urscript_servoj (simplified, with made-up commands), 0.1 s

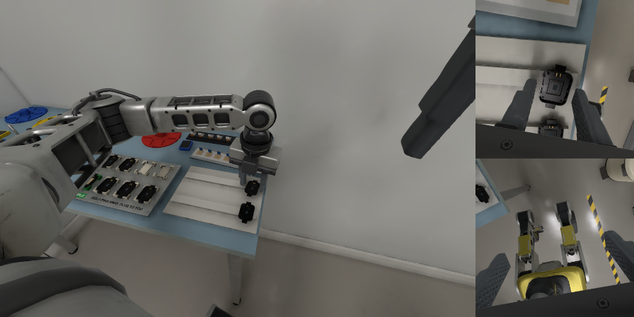R joints 139 34 -89 112 -41 100 -97, 267 -97 334, 0 0 -100, 0 -100 0, 110. L joints 77 38 -81 107 80 -94 70, 419 134 36, 0 0 -100, 5 -100 0, 42. Torso joints 330. Base. Head 25 42. Camera 116 35 410, 67 31 -67, 42 -91 0
right: servoj([2.4216, 0.6013, -1.5447, 1.9574, -0.7184, 1.7464, -1.6941])
right: rq_move(0)
left: servoj([1.3359, 0.6697, -1.4121, 1.8604, 1.4004, -1.6321, 1.2226])
left: rq_move(157)
set_torso([0.330])
set_base([0.000, 0.000, 0.0000])
set_head([0.4370, 0.7347])

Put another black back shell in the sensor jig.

left: servoj([1.3205, 0.6697, -1.4204, 1.8576, 1.3821, -1.6163, 1.2209])
set_base([0.000, 0.000, 0.0001])
